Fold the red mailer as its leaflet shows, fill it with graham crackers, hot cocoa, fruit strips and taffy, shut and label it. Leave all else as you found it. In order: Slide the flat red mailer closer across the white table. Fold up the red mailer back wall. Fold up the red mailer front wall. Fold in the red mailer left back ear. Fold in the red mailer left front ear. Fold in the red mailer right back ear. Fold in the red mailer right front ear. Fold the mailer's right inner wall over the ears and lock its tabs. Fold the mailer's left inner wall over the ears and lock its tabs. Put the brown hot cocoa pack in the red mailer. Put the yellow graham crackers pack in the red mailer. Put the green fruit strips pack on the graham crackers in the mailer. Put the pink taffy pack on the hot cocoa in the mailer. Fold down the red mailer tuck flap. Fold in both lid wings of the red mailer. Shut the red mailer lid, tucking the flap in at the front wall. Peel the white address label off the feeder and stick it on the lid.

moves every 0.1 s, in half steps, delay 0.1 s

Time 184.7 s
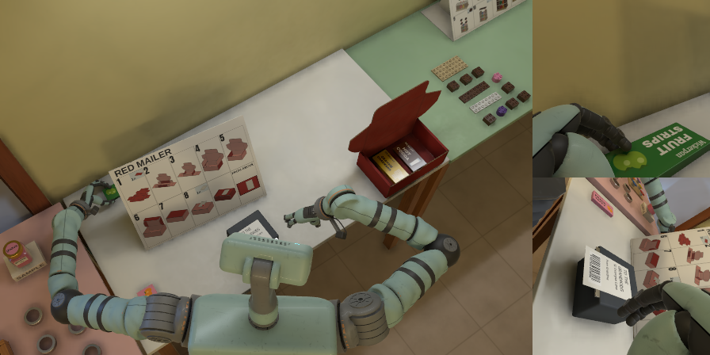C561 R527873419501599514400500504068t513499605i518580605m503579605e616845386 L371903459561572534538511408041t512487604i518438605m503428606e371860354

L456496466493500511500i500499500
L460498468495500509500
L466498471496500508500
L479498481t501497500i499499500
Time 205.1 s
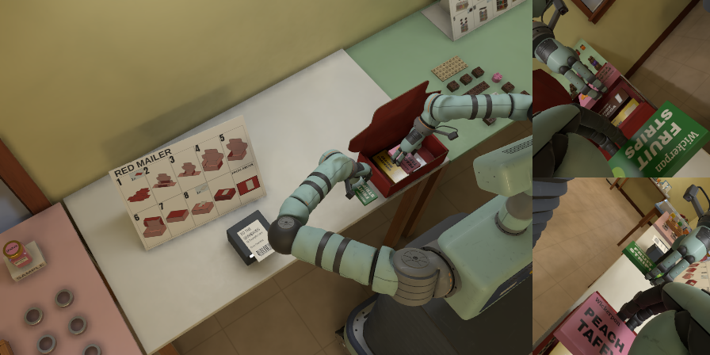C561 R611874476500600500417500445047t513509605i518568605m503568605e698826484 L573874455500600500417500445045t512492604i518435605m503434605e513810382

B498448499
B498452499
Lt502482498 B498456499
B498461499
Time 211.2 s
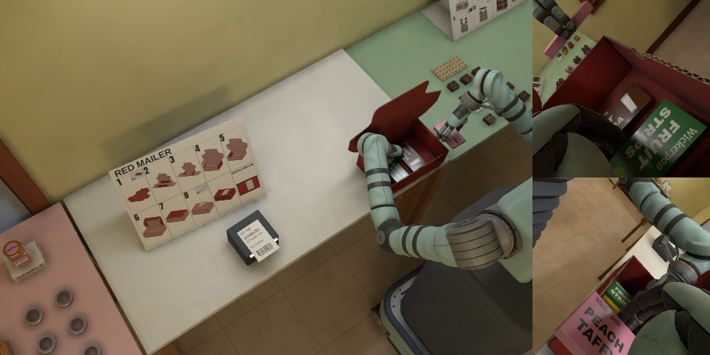C561 R646874497500600500416500445047t514509605i517568605m504568605e718863478 L602899484500600500416500445051t514495605i518431605m503432605e589861402

Lt499502500
hold
hold
hold
L502492499
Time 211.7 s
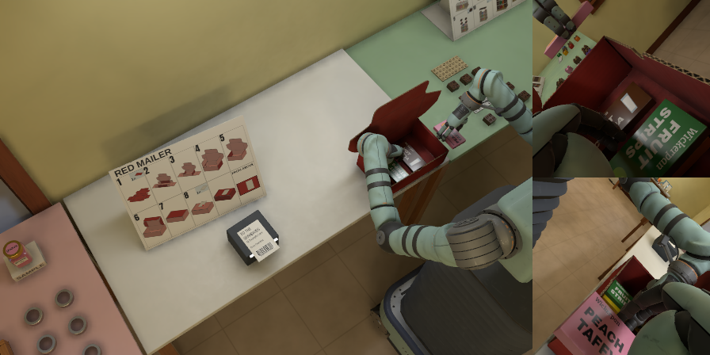C561 R646874497500600500416500445047t514509605i517568605m504568605e718863478 L602899484500600500416500445061t513498605i518424605m503424605e589861402

Rt499517498i500489499m500493498 L502470499
L499446498
L499426496
R493498498 L499416493500498497500t500498500i500502500m500503500
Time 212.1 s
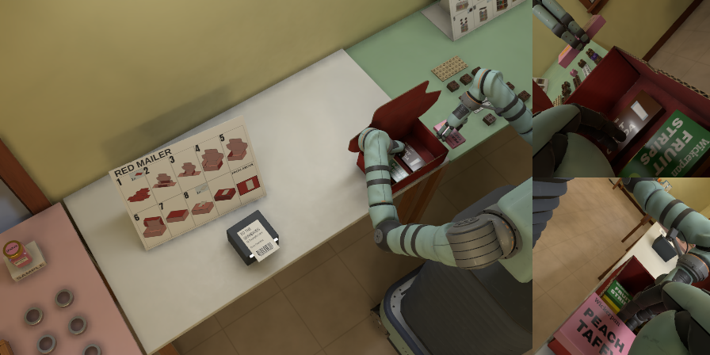C561 R646874497500600500416500445047t512509605i518568606m503568605e718863478 L602891484500600500416500445061t513498605i518424605m503424605e587860403

R455500493 L493418482499494493500t500492500i500508500m500508500
R416504487 L484428469498490488500t500488500i500512500m500512500e469488482
R399508482e426486505 L475444451497482481500t500489500i500511500m500512500e471498459
R405514483e446476519 L469458438497478474500t500489500i500511500m500511500e471506441
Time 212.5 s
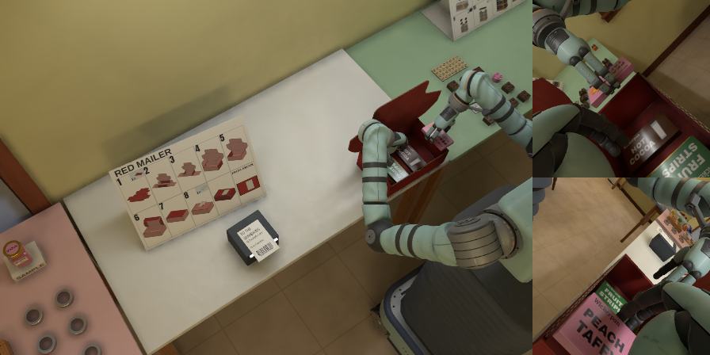C561 R634875496500600499416500445047t512509605i518568606m503568605e710862477 L600875480506600500420505440043t513489605i518433605m503434605e580856401

R433530488e471480519 L468464430495476473500t500491500i500505500m500505500e474508431
R461548494e488494505 L470466429494474471500t500497500i500505500m500503500e480506426
R483560496e504502499 L471466431494474471500i500501500e484504425
R497562497e509506495 L471466433495474473500t500497499i500505499m500503499
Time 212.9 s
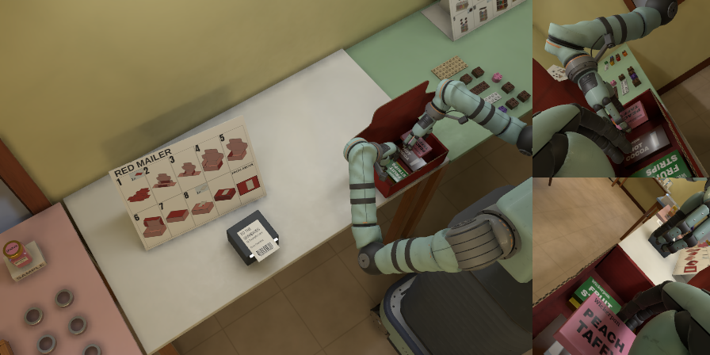C561 R621884494501600500416500445047t512509605i518568606m503568605e702859480 L593867465526597500435517426027t513481605i518441606m503441605e574858386

R503558500 L467468444495474473500t500498500i500501500m500501500
R503550500 L464470457494474471500t500495499i500503499m500502499
R502538499t502517498 L464470475494476471500t500499500i500499500m500499500
R502528499t501513499i500492499m500495499e503502497 L465470493495476473500
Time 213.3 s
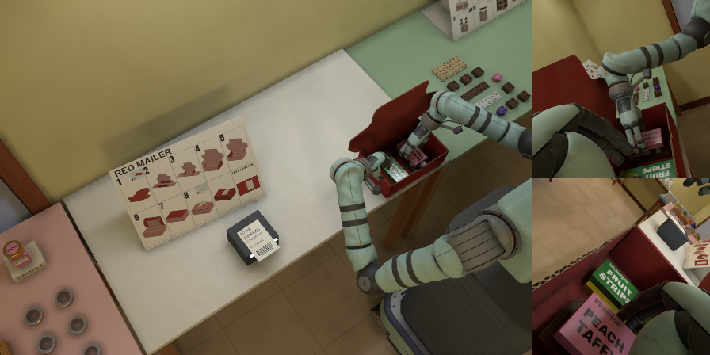C561 R620896494500600500416500445047t512509605i518568606m503568605e703860478 L586860454544589504456526414022t513478604i518444605m503443605e572858371

Rt500504500i500497500m500498500e504498505 L464468501497474474500
R504502499t499500500i500501500m500501500 L464468504497474474500
Rt500499500 L466468503497474474500
Rt500499500i500502500m500502500 L469470503497476474500
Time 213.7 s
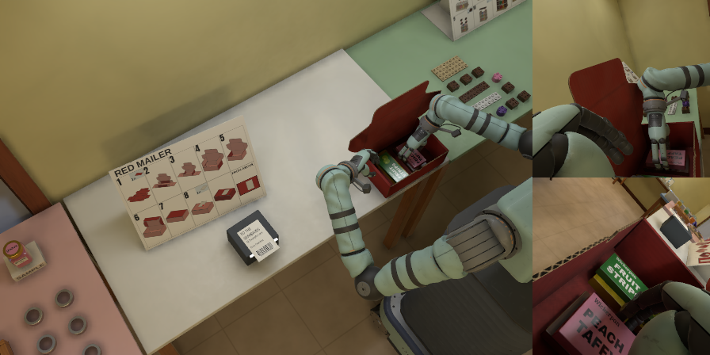C561 R620900494500600500416500445050t512507605i518569606m503569605e704861478 L578853455560579512478530407023t513478604i518443605m503442605e570856368

Rt500498500i500502500m500503500 L480482501497486484500
Rt500495500i500506500m500506500 L494492499499494496500
Rt500495500i500507500m500506500
hold
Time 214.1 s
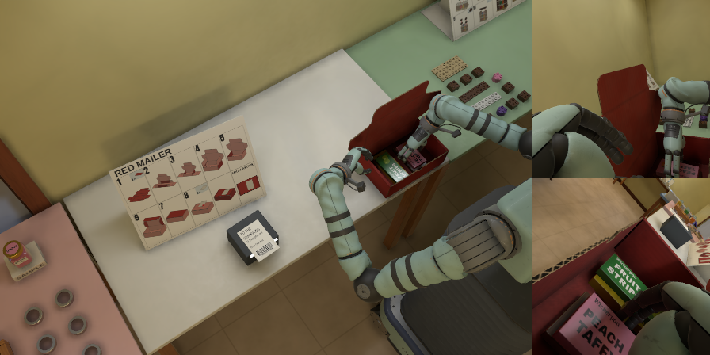C561 R620900494500600500416500445058t512503605i518574606m503574605e704861478 L574850456566573516491530405023t513478604i518443605m503442605e570855367

hold
Rm500501500
R503496500t501500500 L506496501
hold
L506496501
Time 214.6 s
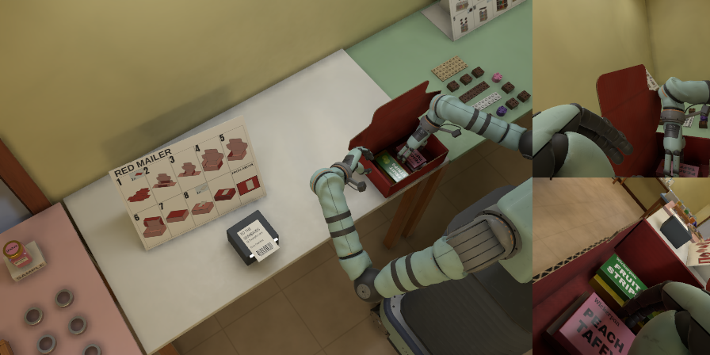C561 R621899494500600500416500445064t513501605i518577606m503577605e704861478 L575850456566573516490530405023t513478604i518443605m503442605e570856367

hold
hold
hold
R503470500 L488486502499490490500
R503442500 L476472509498478478500e504504505
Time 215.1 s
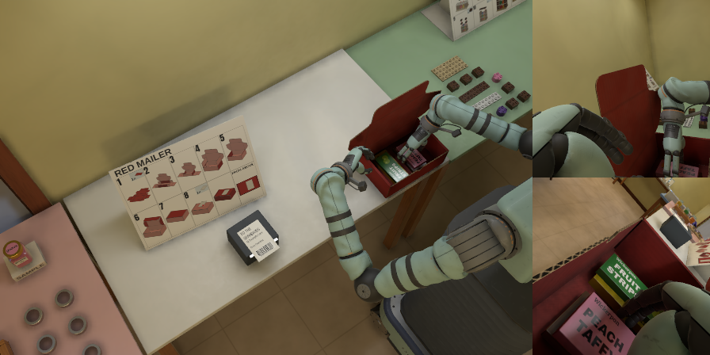C561 R621899494500600500416500445063t513501605i518577606m503577605e704861478 L575850456566573516490530405023t513478604i518443605m503442605e570856367

R503422500 L479468525495474473500
R504412502498502501500t500502500i500499500m500497500 L491468542495474473500
R514416507493506501500t500508500i500493500m500491500 L501468554497474474500
R522424513487510503500t500511500i500489500m500488500 L508468563498474473500
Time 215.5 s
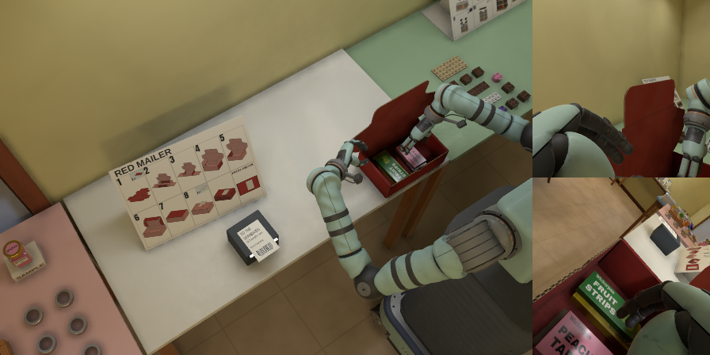C561 R621884494500600500416500446063t513501605i518577606m503576605e705857484 L571844462575561527512527404023t513478604i518443605m503442605e570856370

R534438522481518505500t500511500i500490500m500488500e527490519 L512470568497474474500
R541452528477522506500t500510500i500489500m500489500e537496510 L515468568497472474500
R547460531474524506500t500510500i500495500m500495500e543498508 L514468567497472474500
R548460530472526507500t500503500i500494500m500496500 L512470561498474476500
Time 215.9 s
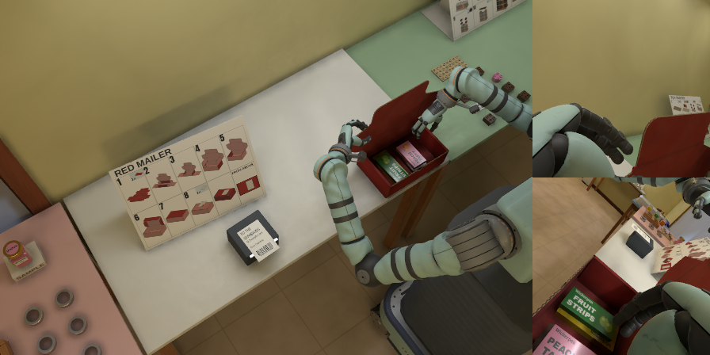C561 R627871498495599488410491457037t513514605i518565606m503562605e711854489 L573837477579546540535519408023t513478604i518443605m503442605e572857378

R547462531472526507500t500504500i500496500 L508480538498484486500e515506534
R547462531474526506500t500502499i500496499 L506490513e510504518
R546462530475526508500t500508498i500494498m500497499 L503496500
R544464528475524508500t500502500i500498500m500499500
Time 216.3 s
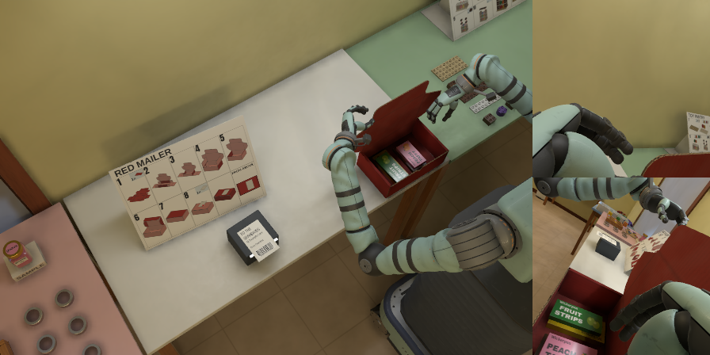C561 R637862505486594470405479479026t513519605i518558605m503558605e722854490 L574833486579538549548513413023t513478604i518443605m503442605e574858385

R537466529474524506500t500506499i500496499m500498499
R527466529474526506500t500498501i500502501m500501501
R517468530472526507500
R513470528474526509500
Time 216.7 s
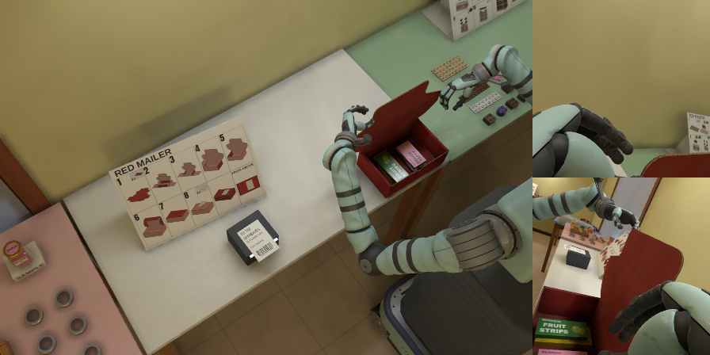C561 R644855511474586456404472503019t513524604i518555605m503557605e730853490 L574833486579538549548513413023t513478604i518443605m503442605e574858385

R510470528475526508500
R509470526474526506500e503504495
R510470525474526506500
R509470524475526508500
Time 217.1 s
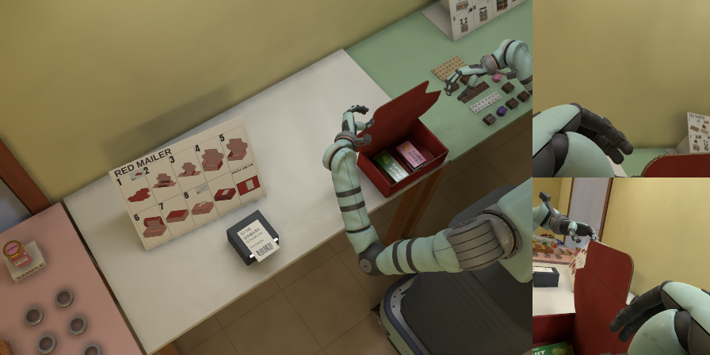C561 R646848518459574446409470527024t513521605i518557605m503558606e732853489 L574833486579538549548513413023t513478604i518443605m503442605e574858385

R502470522475524508500
R493472516475526508500
R478474508475526508500
R463474499475526508500
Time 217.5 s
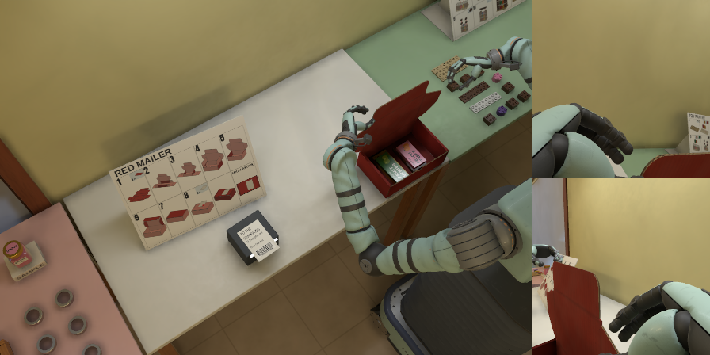C561 R646842523445560442418473550024t513521605i518557605m503558606e734853488 L574833486579538549548513413023t513478604i518443605m503442605e574858385

R455474496475526508500
R451474494475526508500
R451476491475526508500e466516487
R454476492475524508500e464516485
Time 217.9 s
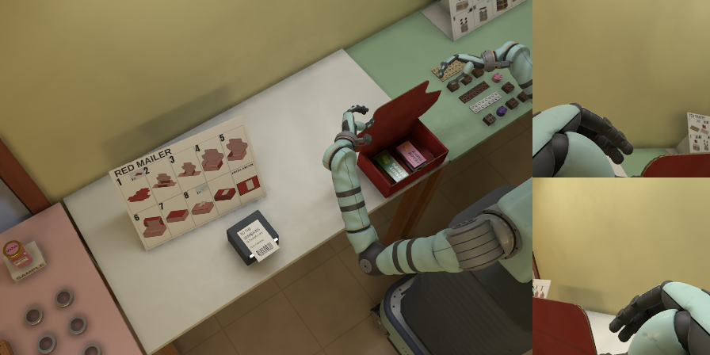C561 R636836523431546444431480569024t513521605i518557605m503558606e729856486 L574833486579538549548513413023t513478604i518443605m503442605e574858385

R472484495485516504500e477510491
R492492496
hold
hold
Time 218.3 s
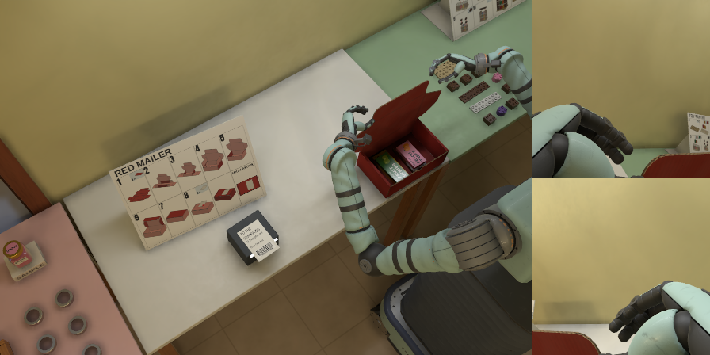C561 R629833522423537448440487579024t513521605i518557605m503558606e725858484 L574833486579538549548513413023t513478604i518443605m503442605e574858385

R490504491 L514504507
R476510481 L526510515
R472512479 L530512517
R473510481t500504500i500497500m500496500 L530510517t500498500i500502500m500502500
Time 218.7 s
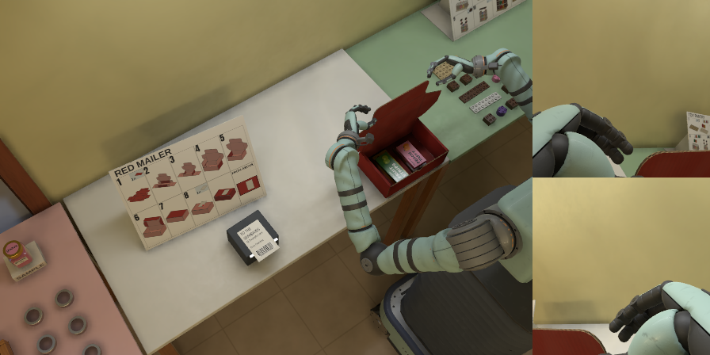C561 R627834520423537448440487579024t513521605i518557605m503558606e723859483 L577834488579538549548513413023t513478604i518443605m503442605e576859386

R479508484501500502500t500506500i500494500m500494500 L526508512503500500500t500496500i500504500m500504500
R483506486m500494500 L522506510m500504500
R486504486503500503500t500505500i500494500m500494500 L518504509504500502500t499496500i500504500m500504500
R488502489505500503500t500505500i500494500m500494500 L514502507t499496500i500504500m500504500
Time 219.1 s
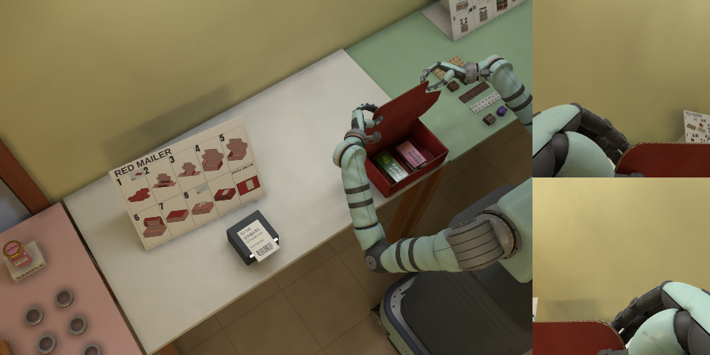C561 R622837517423537448440486579014t513526605i518552606m503553606e720861481 L582837491579537549548514413017t513475604i518446605m503445605e580861388

R495500494t499505500i500494500m500494500 L508500504501500502500i500504500m500504500
Rt499505500i500493500m500494500 Lt500496500i500504500m500504500
Rt500505499i500494499m500494499 Lt500496500i500504500m500505500
R500498500501500502500t500504500i500497499m500496499 L502496499503500500500t500496500i500504500m500505500
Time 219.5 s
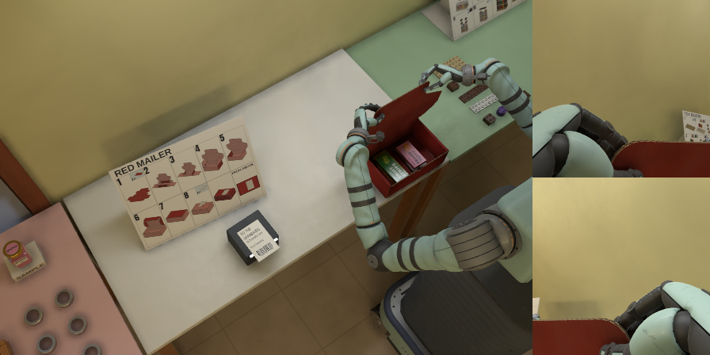C561 R620838516422537449440484579002t513531605i518546606m503545606e718862480 L584838492578537550548516414008t512471604i518451605m503450605e581862389

R497498503509494508500t501513495i499490496m500496497 L497498503512506505500t500496500i500505500m500505500
R494498508518488516500t503525488i498482492m501493496e482502497 L492498509523512512500t500496500i500505500m500505500
R493500511522486520500t505533480i497476487m501490494e475502495 L493498511527514514500t501494498i500504498m500501499
R495500509524486522500t504532481 L495500509529512513500t502481492i499512494m500504497
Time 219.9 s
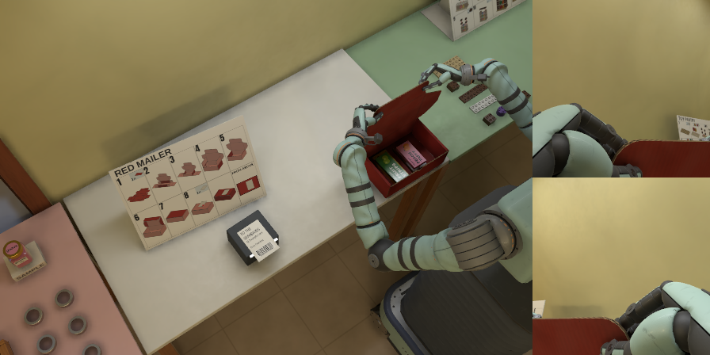C561 R619838517423536448438475574000t513533605i518545606m503542605e717862479 L583838493579536550543526413001t513468605i518454606m503456605e582862390

R497498505524488522500i497474486 L497500505530512511500t503471484i498519489m501507495
R501500502525490524500 L500500500531510513500t503469482i498522488m501508496
R502502499525492524500t501532481m500493496 L502500499531508513500i498523487
R502502496525494524500e481504490 L502502496531506513500
